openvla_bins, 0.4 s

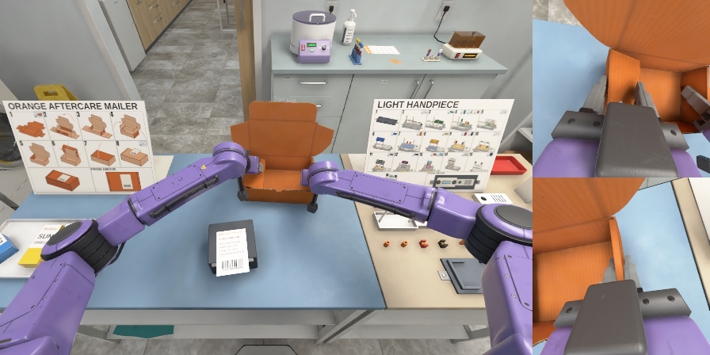R 157 2 795, 4 0 100, 100 4 -4, 13. L -49 -32 766, 20 4 98, 98 3 -20, 51. Base. Head 0 49. Camera 629, 0 -66 -75

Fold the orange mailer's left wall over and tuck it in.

128 128 128 128 128 128 23 125 139 142 133 109 127 118 128 128 128 128 128
